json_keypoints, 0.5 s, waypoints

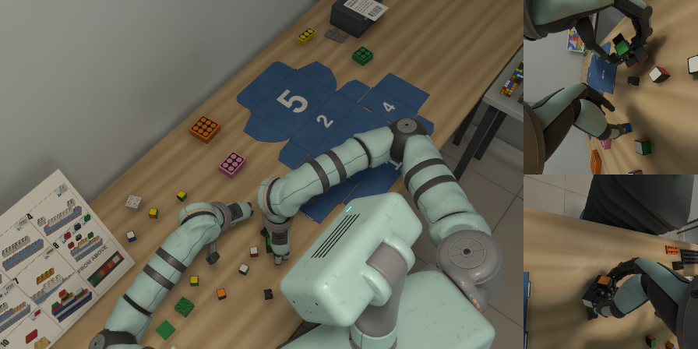R 409 -44 55, 47 -16 -87, -78 39 -49, 50, tips 12 10 105, 20 72 105, 6 73 105. L 511 13 60, 44 -6 -90, 6 100 -4, 18, tips 13 -18 104, 13 -60 106, 5 -37 62. Base. Camera -49 247 1185, 47 -26 -84, -49 -87 -1
{"right": {"points": [352.5, -24.6, 159.6, 435.8, -57.6, 72.4, 381.4, -30.4, 38.1], "thumb": [12.3, 10.2, 104.6], "index": [20.3, 72.4, 105.2], "middle": [5.6, 72.8, 105.1]}, "left": {"points": [458.0, 20.4, 167.9, 512.1, 32.0, 59.7, 510.0, -5.7, 61.2], "thumb": [13.1, -18.2, 104.5], "index": [13.0, -60.5, 105.5], "middle": [5.3, -36.6, 62.4]}, "base": [0.0, 0.0, 0.000]}

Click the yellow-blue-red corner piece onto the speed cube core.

{"right": {"points": [385.8, -29.6, 167.2, 442.9, -56.6, 61.6, 395.8, -34.7, 44.6], "thumb": [16.2, 51.8, 90.1], "index": [18.0, 49.0, 101.7], "middle": [4.7, 51.2, 100.0]}, "left": {"points": [458.1, 19.8, 167.7, 512.2, 31.2, 59.6, 510.1, -5.9, 61.0], "thumb": [13.2, -18.1, 104.5], "index": [13.0, -59.7, 105.5], "middle": [5.2, -36.6, 62.6]}, "base": [-0.1, 0.3, 0.000]}
